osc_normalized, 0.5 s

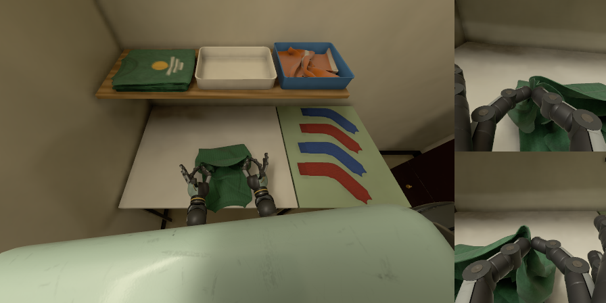R 460 -157 921, 99 9 -7, 9 -100 0, 0, tips 0 -9 145, 23 78 145, 0 8 148, -23 77 145. L 448 85 914, 98 -5 -18, -5 -100 -1, 0, tips 0 11 143, 23 -84 143, 0 -6 146, -23 -86 142. Base. Head -6 59. Camera 119 -8 1596, 52 -6 -86, -11 -99 0

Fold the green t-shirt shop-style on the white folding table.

[0.197, 0.010, 0.300, -0.003, -0.024, -0.015, 1.00, 0.000, 0.000, 0.000, 0.000, 0.000, 0.000, 0.000, 0.000, 0.000, 0.000, 0.000, 0.000, 0.197, 0.027, 0.299, -0.018, -0.035, 0.001, 1.00, 0.000, 0.000, 0.000, 0.000, 0.000, 0.000, 0.000, 0.000, 0.000, 0.000, 0.000, 0.000, 0.000, 0.000, 0.000, 0.000, 0.000]
